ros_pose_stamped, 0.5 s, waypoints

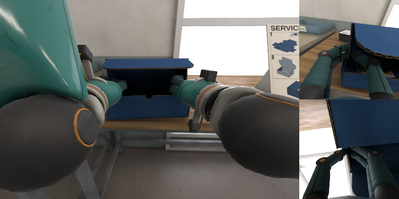R 507 -105 99, 99 2 -10, -1 100 7, 4, tips 0 -12 146, 12 9 146, -12 9 146. L 498 104 101, 99 10 -11, 10 -99 4, 0, tips 0 7 145, 12 -7 146, -12 -8 147. Base. Head -1 26. Camera 192 -2 198, 90 -1 -44, -2 -100 0
right_pose: {position: {x: 0.5066, y: -0.1052, z: 0.0986}, orientation: {x: 0.019, y: 0.742, z: 0.028, w: 0.669}}
right_gripper: {position: 0.0041}
right_thumb: {thumb_x: 0.0000, thumb_y: -0.0123, thumb_z: 0.1457}
right_index: {index_x: 0.0115, index_y: 0.0086, index_z: 0.1461}
right_middle: {middle_x: -0.0115, middle_y: 0.0091, middle_z: 0.1461}
left_pose: {position: {x: 0.4978, y: 0.1043, z: 0.1005}, orientation: {x: -0.744, y: -0.052, z: -0.666, w: 0.018}}
left_gripper: {position: 0.0000}
left_thumb: {thumb_x: 0.0000, thumb_y: 0.0073, thumb_z: 0.1447}
left_index: {index_x: 0.0115, index_y: -0.0070, index_z: 0.1460}
left_middle: {middle_x: -0.0115, middle_y: -0.0081, middle_z: 0.1467}
base: {forward: 0.0000, left: 0.0000, turn_left: 0.000}
head: {pan: -0.017, tilt: 0.452}

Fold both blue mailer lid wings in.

right_pose: {position: {x: 0.5043, y: -0.1080, z: 0.1002}, orientation: {x: 0.006, y: 0.748, z: 0.017, w: 0.664}}
right_gripper: {position: 0.0175}
right_thumb: {thumb_x: 0.0000, thumb_y: -0.0183, thumb_z: 0.1450}
right_index: {index_x: 0.0115, index_y: 0.0165, index_z: 0.1468}
right_middle: {middle_x: -0.0115, middle_y: 0.0161, middle_z: 0.1461}
left_pose: {position: {x: 0.4981, y: 0.1040, z: 0.0996}, orientation: {x: -0.744, y: -0.052, z: -0.665, w: 0.017}}
left_thumb: {thumb_x: 0.0000, thumb_y: -0.0055, thumb_z: 0.1384}
left_index: {index_x: 0.0115, index_y: 0.0036, index_z: 0.1415}
left_middle: {middle_x: -0.0115, middle_y: 0.0039, middle_z: 0.1407}
base: {forward: -0.0005, left: 0.0002, turn_left: 0.000}
